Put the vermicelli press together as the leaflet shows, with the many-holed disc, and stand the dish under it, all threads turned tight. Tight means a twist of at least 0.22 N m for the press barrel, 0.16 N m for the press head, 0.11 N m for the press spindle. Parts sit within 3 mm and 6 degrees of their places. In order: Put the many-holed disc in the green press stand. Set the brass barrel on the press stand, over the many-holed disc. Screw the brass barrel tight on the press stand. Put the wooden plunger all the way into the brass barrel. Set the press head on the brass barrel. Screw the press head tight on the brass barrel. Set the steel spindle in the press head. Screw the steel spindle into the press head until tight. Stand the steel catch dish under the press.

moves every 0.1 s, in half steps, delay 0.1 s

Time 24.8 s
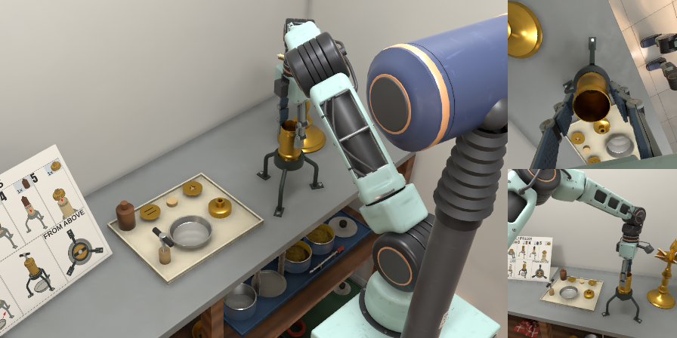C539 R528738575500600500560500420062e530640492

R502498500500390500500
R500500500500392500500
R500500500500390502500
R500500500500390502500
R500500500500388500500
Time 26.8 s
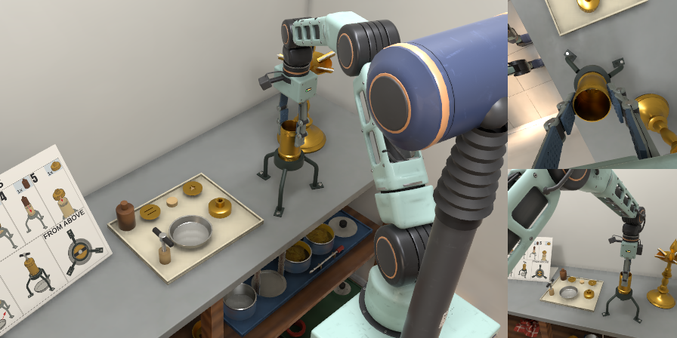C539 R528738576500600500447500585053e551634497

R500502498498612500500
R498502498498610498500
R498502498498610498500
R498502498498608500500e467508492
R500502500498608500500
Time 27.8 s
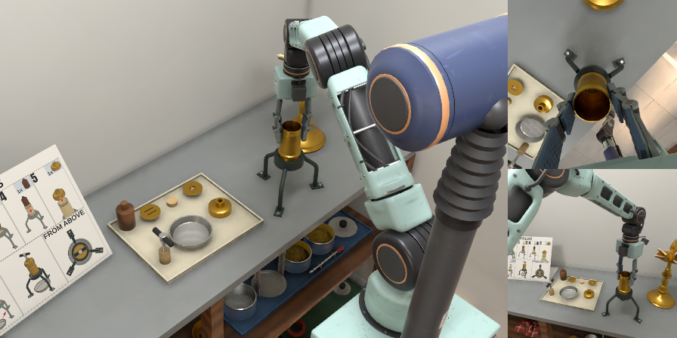C539 R528738575500600500600500504053e537637493

R500502500498608500500
R500502500500610498500
R500502500500610498500
R502502500498612498500e467520494
R502502500498610498500
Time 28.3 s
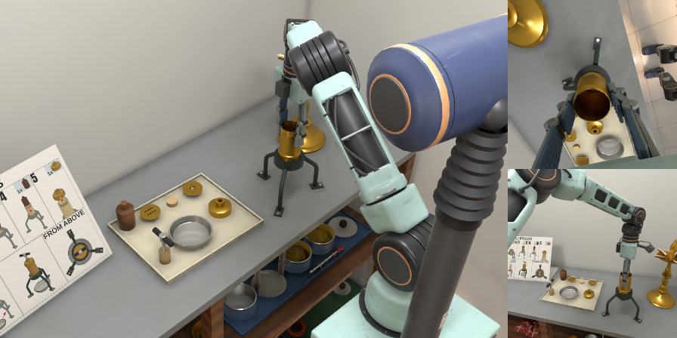C539 R528738575499600501554501416053e530639491

R502502500498608498500
R502502500498608498500
R502502500496608499500
R502502498496610499500
R502502498498602498500e474526499
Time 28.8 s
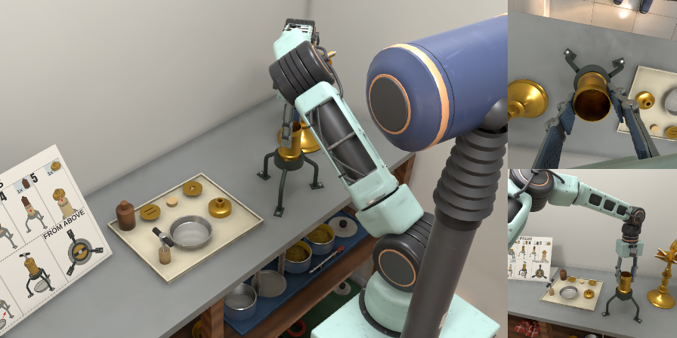C539 R528738576500600501455501411053e522644490

R502502498498562500500
R502502498498522500500
hold
R502502498498500500500
hold
R500500500500500500500
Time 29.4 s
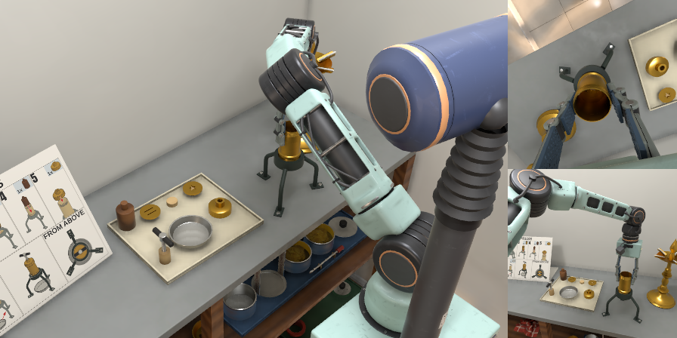C539 R528738576500600501418501443053e519648490

hold
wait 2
R502500498498452500510
R502502498498406500509
R500500500500390502500
R498500500502388502500
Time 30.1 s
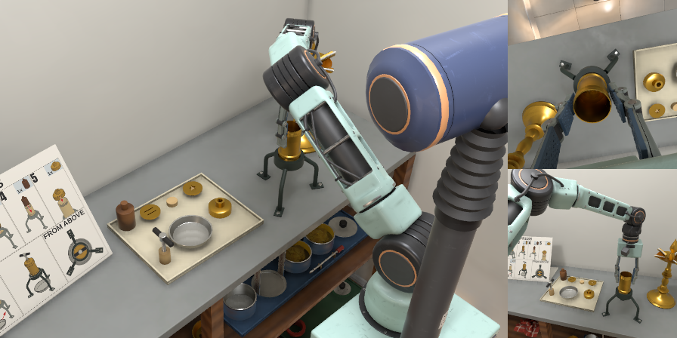C539 R529738575501600500442500419062e521646490

R500500500502390500500
R500500498500390500500e521486503
R502498500500390500500
R500498500500388502500
R500498500500390502500
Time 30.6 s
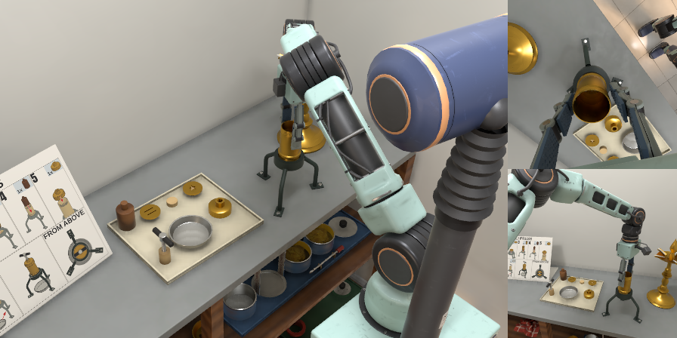C539 R528738575500600500542500409062e528641491

R500500500500390500500
R500500500500390500500
R500500500500392502500
R500500502500390502500
R500500500500390500500e521494505
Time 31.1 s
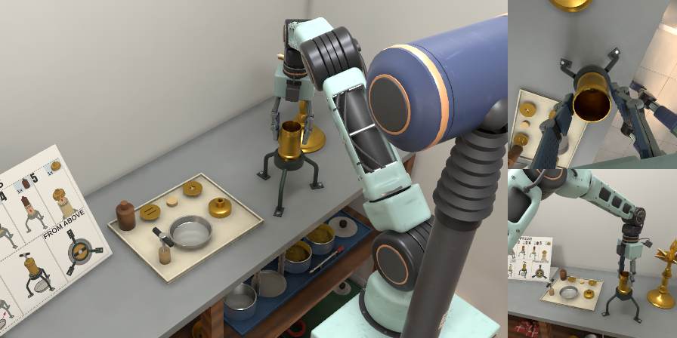C539 R528738575500600500600500491062e536637493

R500500500502390500500
R500500500500390500500
R502500500500390500500
R500500500500390502500
R500500498500390502500
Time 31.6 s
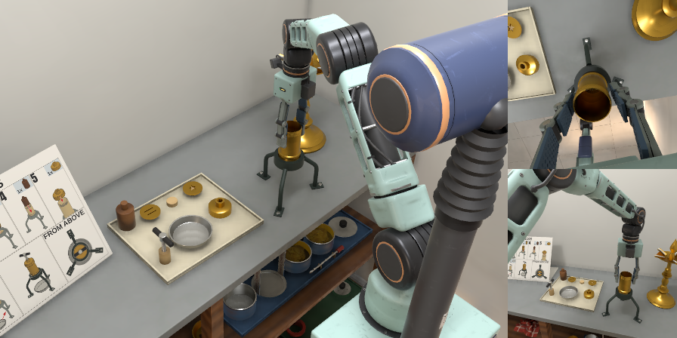C539 R528738575500600500558500582062e543635495

R500500500500388500500
R500500500500390500500
R500500500500390500500
R502498500500390502500e521498505
R500498500500398502479
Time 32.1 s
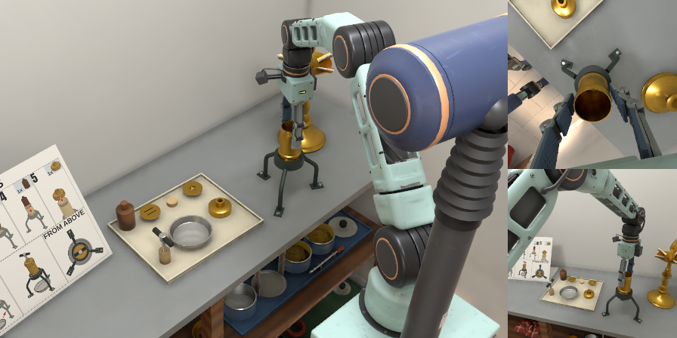C539 R528738575500600500458501591062e551634497

R500500500500438500500
R500502500500492500500
R502502500500548500500
R502502500500590500500
R502502498500610498500
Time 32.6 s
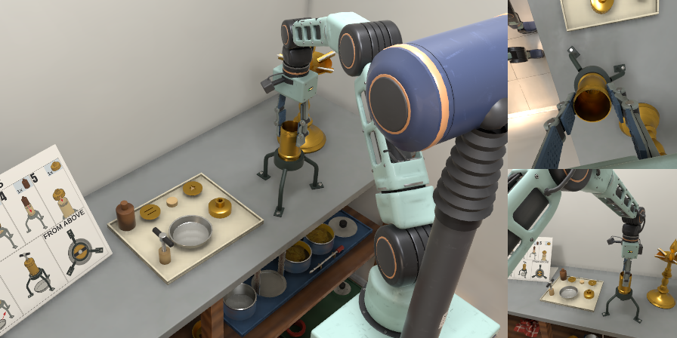C539 R528738575500600500431500572053e552634498

R502502498500612498500
R502502498498612498500
R502502498498610500500
R502502498498612500500
R502502498498612498500
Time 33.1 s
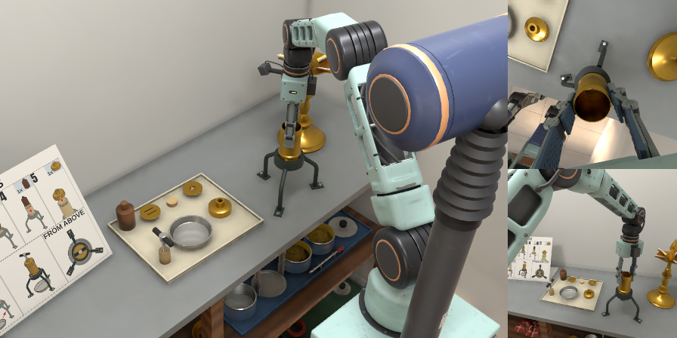C539 R528738576499600500526500596053e546634495

R500502498498610498500
R500502498498610498500e465512494
R500502498498610500500
R500502498498608500500
R500502498498608500500
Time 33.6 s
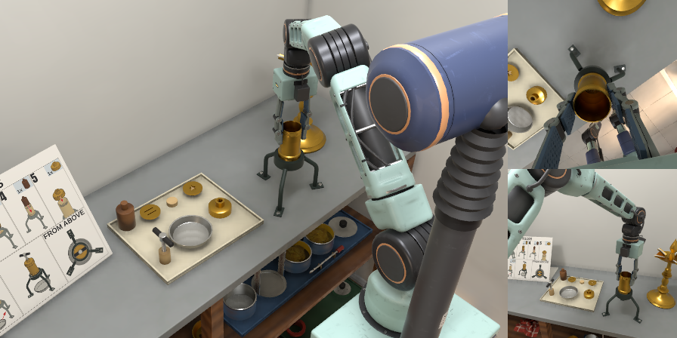C539 R528738576500600501597500524053e538636493

R500502498498610500500
R500502498498608500500
R500502498500610498500
R500502498500612498500e465518492
R500502498498608498500
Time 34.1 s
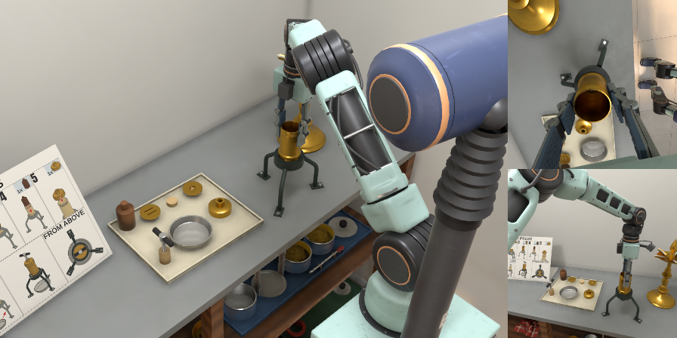C539 R528738576500600501570501429053e531639492

R500502498498608498500
R500502498498610498500
R500502498498610498500
R500502498498608498500
R500502500496608501500e472528500
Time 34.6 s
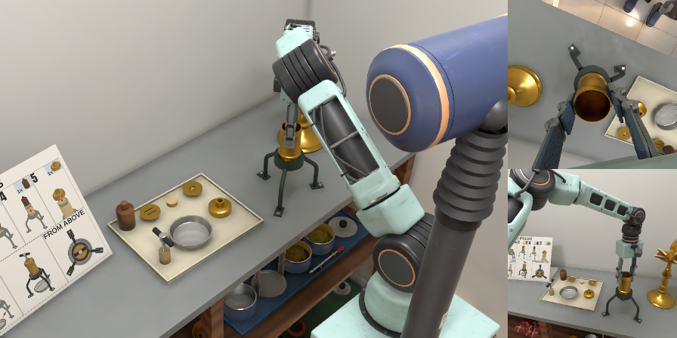C539 R528738575500600501474501403053e524643490

R500502500498602500500
R500502500498562498500
R500502500498522500500
hold
R500502498500500500500
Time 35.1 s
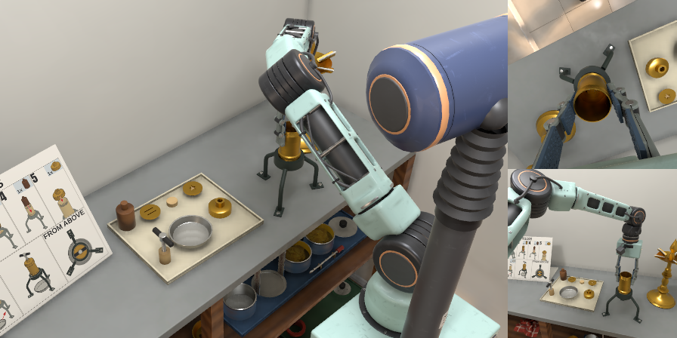C539 R528738575501600500418500443053e519648490

hold
hold
R500500500500500500500
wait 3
R500500500500452500510
R500502498500406500509
R500502500500392502500
R500500500500388502500
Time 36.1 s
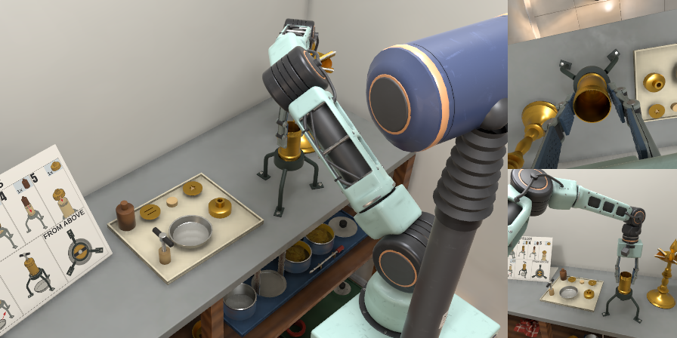C539 R528738575501600500442500418061e521646490

R500498502502388500500
R500498500502392500500e520484501
R500498500500392502500
R500500500500390500500
R500500502500390500500
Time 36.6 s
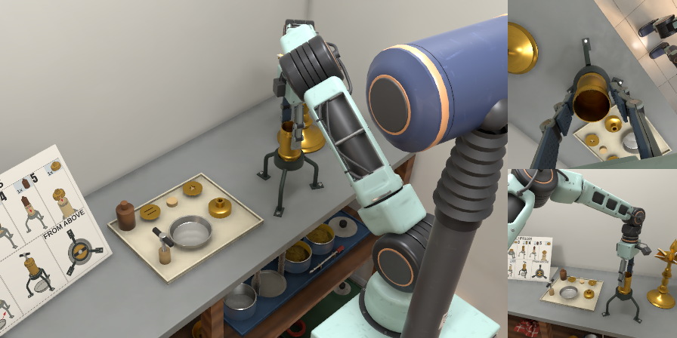C539 R528738575500600500542500409062e528641491

R500500498500392500500
R500500500500390502500
R500500500500390502500
R500500500500390500500e523492505
R500498500500390500500
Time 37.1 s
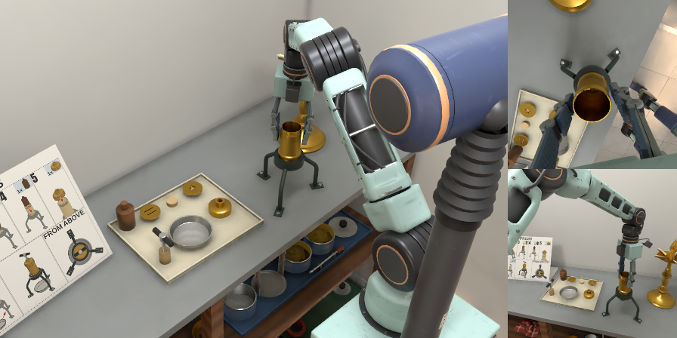C539 R528739575500600500600500491062e536637493

R500500500500388502500
R502500500500390502500
R502500500500390500500
R500500500500390500500
R498500500500390502500
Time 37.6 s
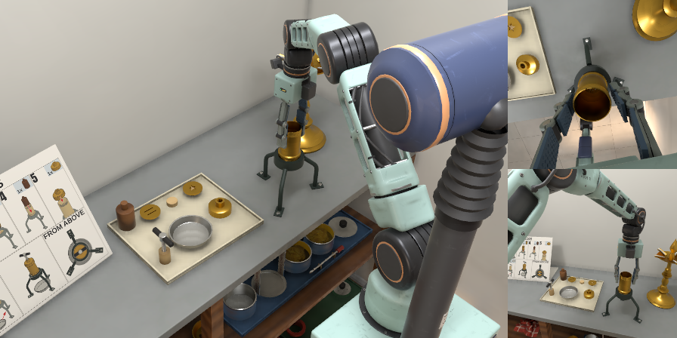C539 R529738575500600500557500582062e543635495

R500500500500390502500e519496506
R500500500500392500500
R500500500500400500480
R500500500500438500500
R502500500500492500500
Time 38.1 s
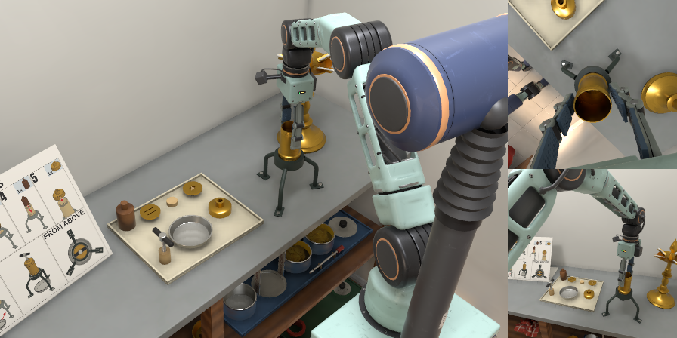C539 R528738575500600499460501592062e549635497

R500500498500548500500
R500500498500590500500
R500500498500608500500
R500500498500614500500
R500500498500612498500
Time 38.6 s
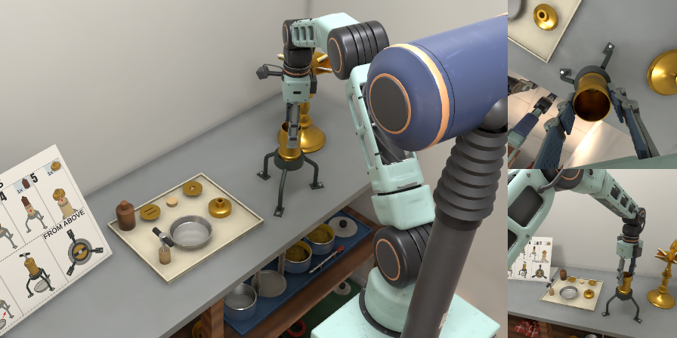C539 R528738576500600500507500600053e547635496

R500502498500608498500
R500502498500610498500
R500502498500610500500
R500502498498610500500e467510492
R500502498498610500500
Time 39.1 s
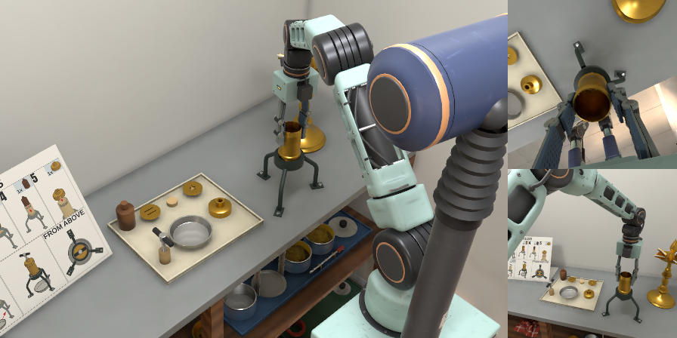C539 R528738575499600501590500543053e540636494

R500502500498612498500
R500502500498610498500
R500502500500610498500
R500502498500612498500
R500502500498608498500
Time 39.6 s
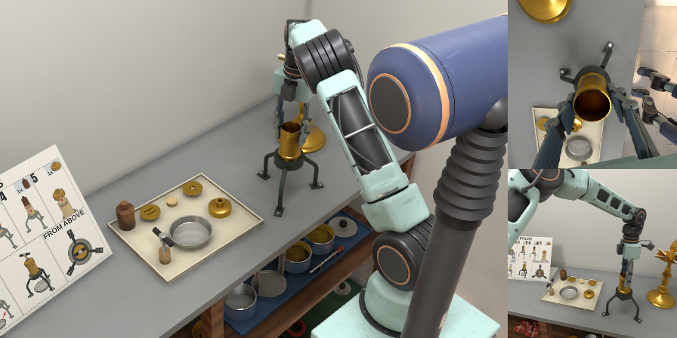C539 R528738575499600500582501443053e532639492

R500502500498606498500
R500502500498590498500
R500502498498574498500e475518497
R500502498498566498500
R500500498498564498500
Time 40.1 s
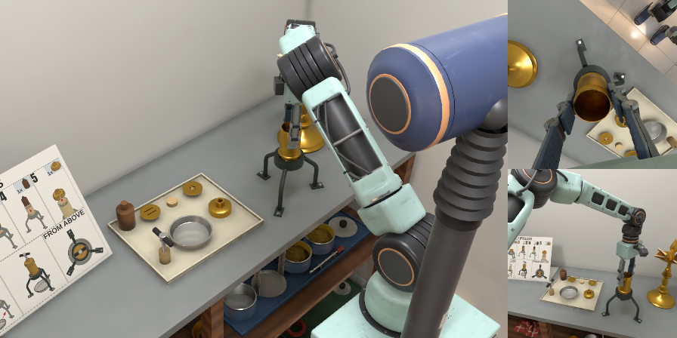C539 R528739575499600501506501400053e525642491

R500500498498564498500
R502502498498564500500
R502502498498568500500
R502500498498564500500
R500500498498540500500
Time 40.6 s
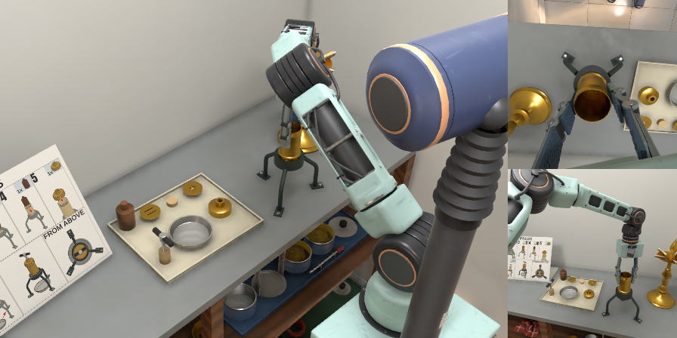C539 R528739576500600501449501414053e521645490

R500500500500516500500
hold
hold
R500500498500516500500
R500500498500526500500
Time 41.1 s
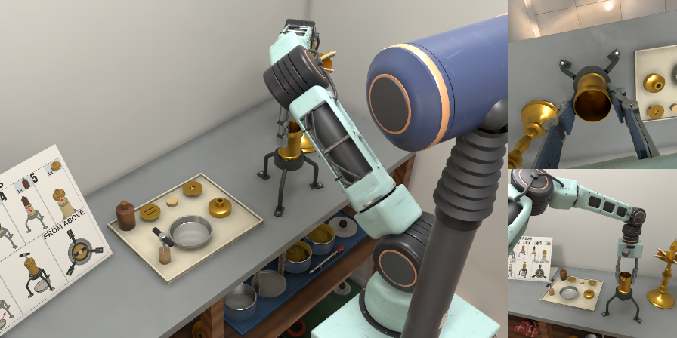C539 R528739575500600500435500424053e521646490

R500500498500520500500
R498500500500510500500
hold
hold
R500500500500516500500
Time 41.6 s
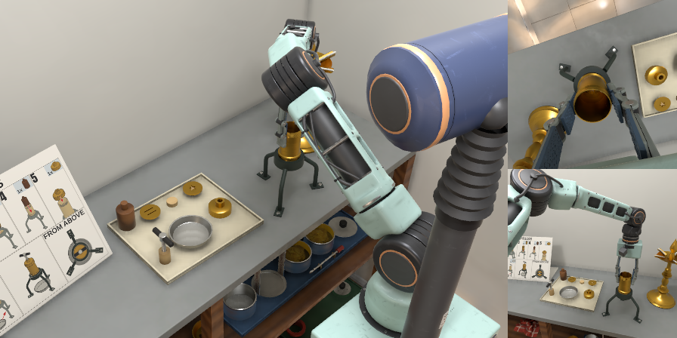C539 R528739575500600500426500433053e520647490

R500500500500530500500
R500500500500522500500
hold
R500500500500506500500
hold
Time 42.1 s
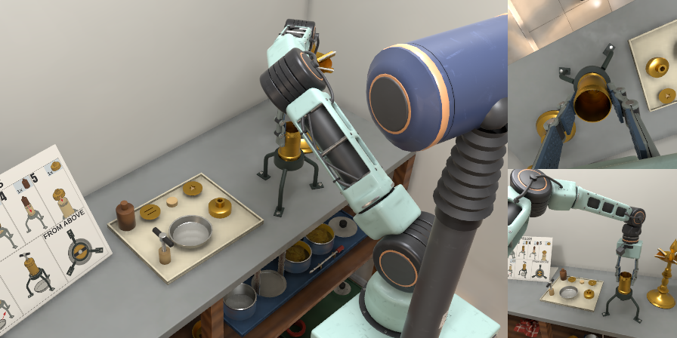C539 R528739575500600500418500442053e519648490

hold
R500500500500504500513
hold
hold
hold
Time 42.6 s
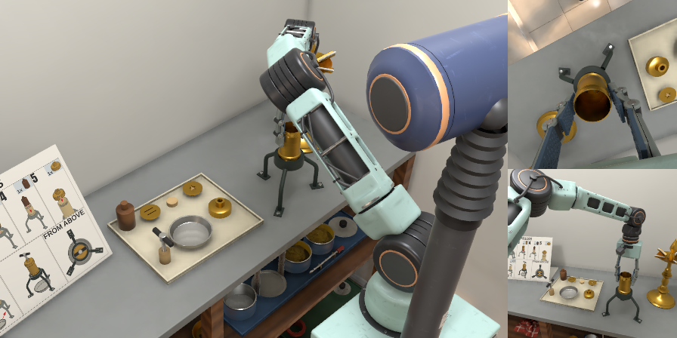C539 R528739575500600500417500444062e519648490

R500496500
R500470500
R500442500e505486491
R500426498
R496426499500498500500
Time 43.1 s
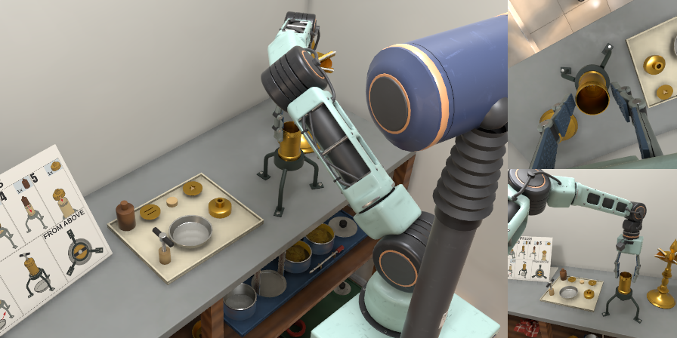C539 R528732576500600501417500444066e520646489

R490446499502490502500
R482474498504480501497
R469494498508472503500
R465502496511468505500
R463504497511466505500
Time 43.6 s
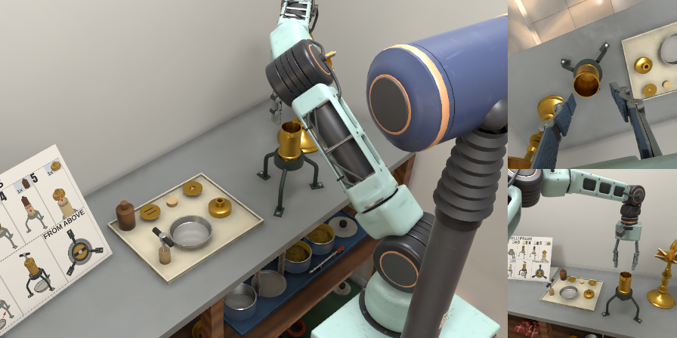C539 R524720575498600504425502434063e521640485

R463504497512464502500
R461506497512464502500
R463504497512466502496
R464504499514466500500
R463502497514466500495
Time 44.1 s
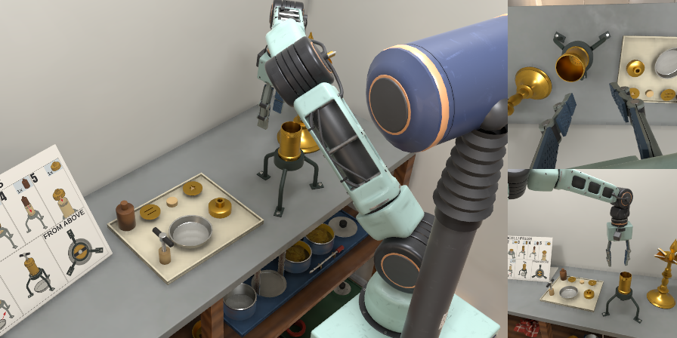C539 R514722574493599514451509413063e521635478

R461504495514466500500
R463504497516464498500
R463506497514464498500
R463504497514466498497e496492482
R463506495514466496500e494494483
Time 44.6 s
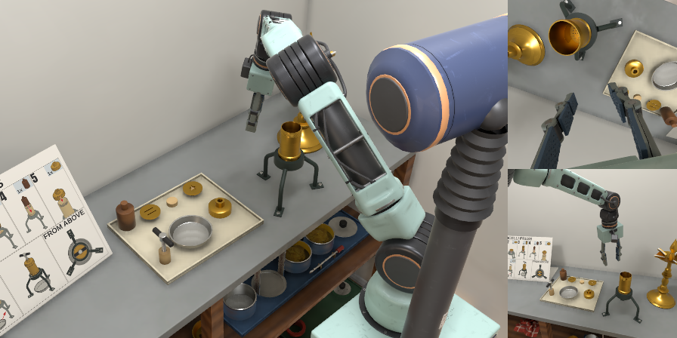C539 R504723573487596524483522404058e521631472

R461508491513466494500
R461510493511466495500
R461512491509466493496
R462514489507466493500
R460516487507464493500
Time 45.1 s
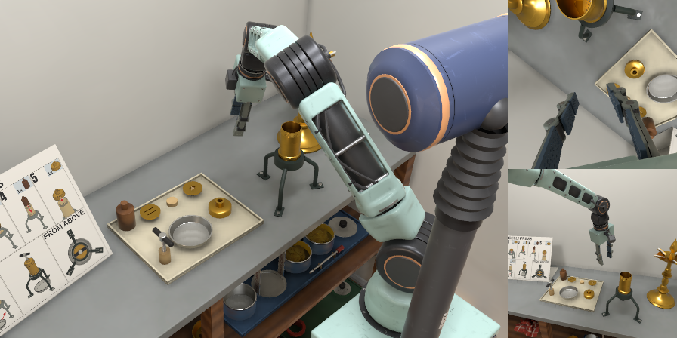C539 R493725572484594530515532407051e520630469

R462516489507464491500
R462516485507464491497
R460516485507464493500
R462516485505466493500
R462518487505464491500
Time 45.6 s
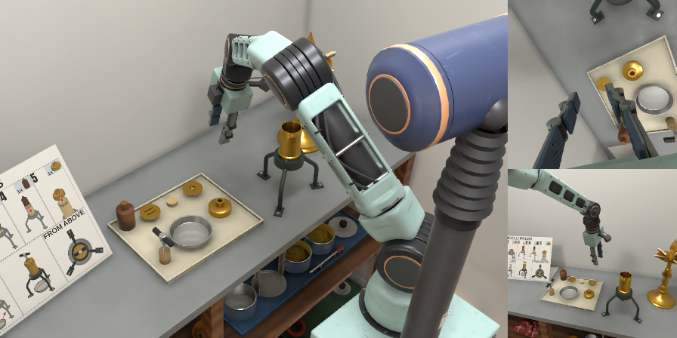C539 R482730568481593530549536420048e519631468

R460520487507464491497
R460518485507466493500
R462516485507466493500
R462516485507464491500
R460518485507464491496
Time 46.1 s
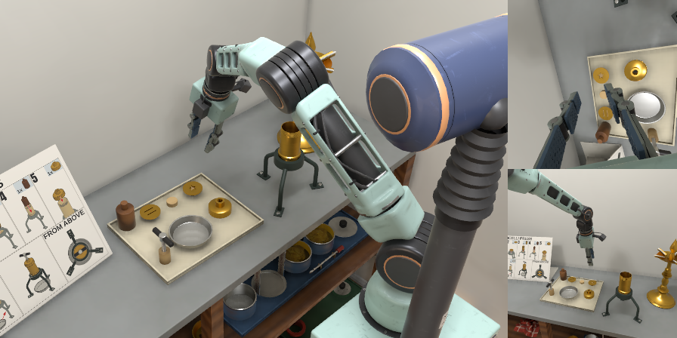C539 R471735564479593529575535443045e517633469

R460518485507464493500
R462518485507464493500
R464516486507466493500
R462516485507464493500
R462514483507464493500
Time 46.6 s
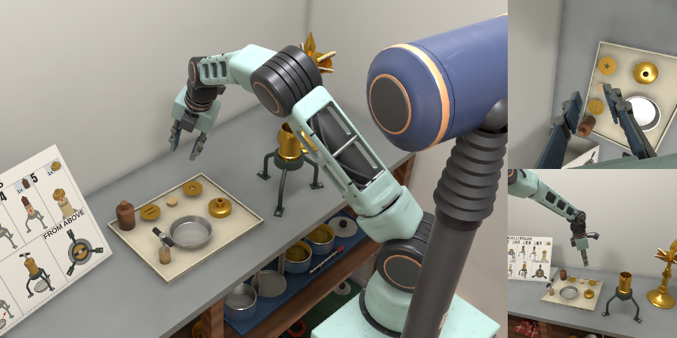C539 R461740560477593527592530474041e514636470

R463514480509466493497
R461514479509464493500
R461514479507464493500
R463514476507464493500
R465512476509466493500
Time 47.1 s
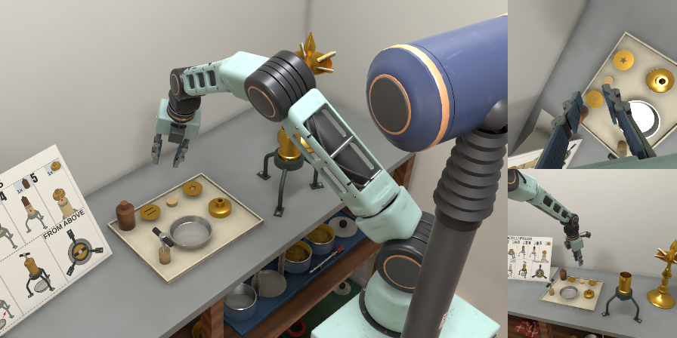C539 R450743554475593526597524509038e512639471

R463510475509466495500
R463512475507464495500
R465512476507464493500
R464512474509464493500
R460512473509464495500
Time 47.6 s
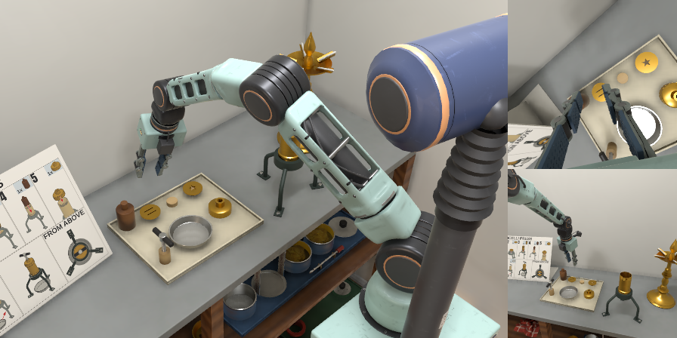C539 R440747548472593524589515542038e510641471

R463512475509464495500
R465512476509466493500
R465510476509466493500
R465512476507468495500e487514496
R471516481508472497500
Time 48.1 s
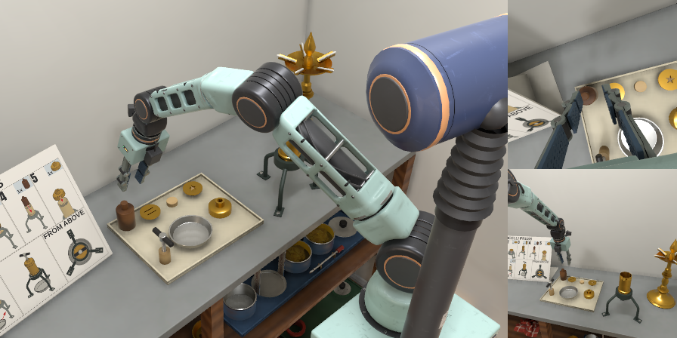C539 R430750541471593523570505571038e507644471

R482526488506482497500
R491534493502492500500
R496526497500496500500
hold
hold
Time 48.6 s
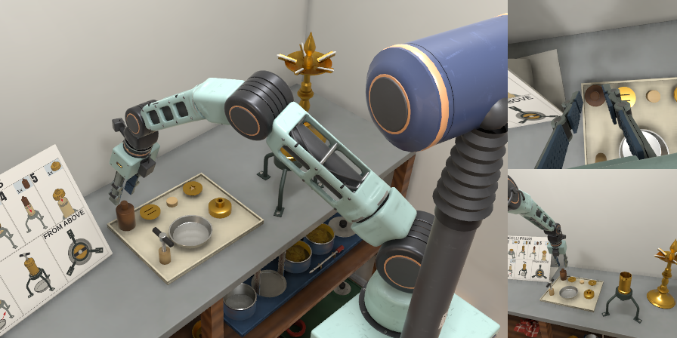C539 R425757538469593522559500581038e504648471

hold
R500516502500500500496
R502530502500498500500
R502534500
R500524500
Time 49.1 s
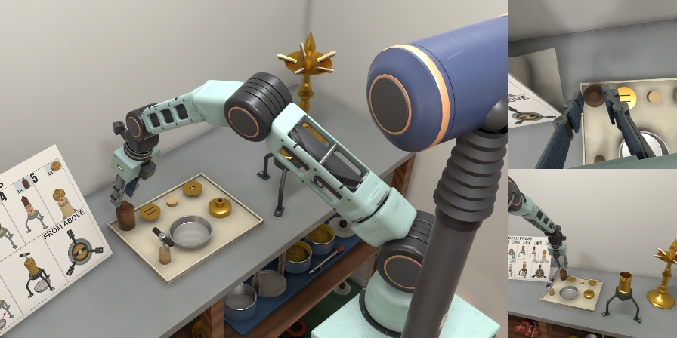C539 R425760538469593522558500581034e504650473

R498512498
hold
R500500500
R502500500500500498474
hold
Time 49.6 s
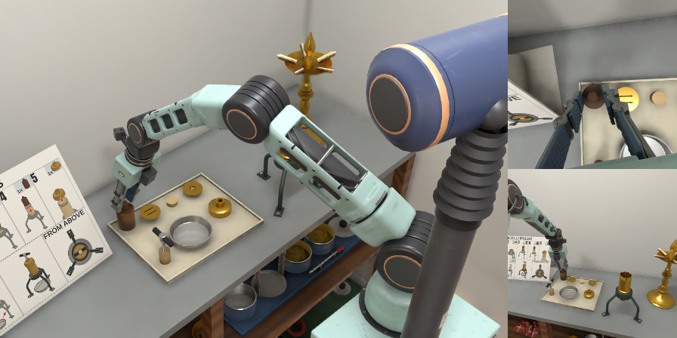C539 R425763538469593522558500581034e503651473

hold
hold
hold
hold
hold
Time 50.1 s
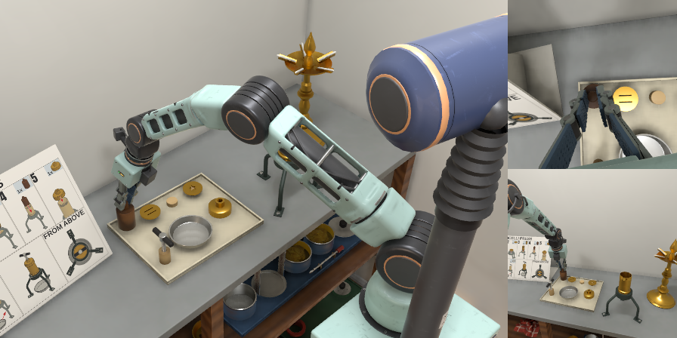C539 R425763538470593522558500581017e503652473

hold
R500470500
R502442504
R522436513500504500500
R544446527500508500500
R562454543498512500500
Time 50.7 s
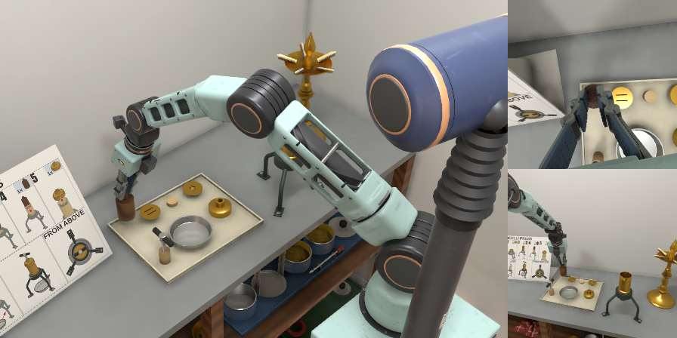C539 R427754539470593522559500581017e506646472

R575456551498514498500
R581458552498516498500
R583458550500516498500
R583454548500516498500
R582450546500516498500
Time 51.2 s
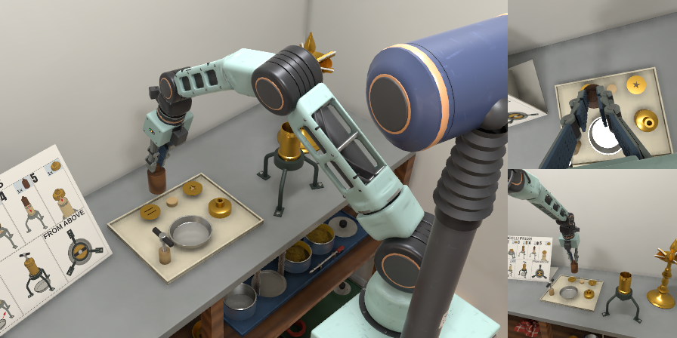C539 R447742552473593525569501572017e516636474

R581448538500514498500
R581444536500514498500
R583442532500516498500
R580440530500516500500
R580440528500514500500
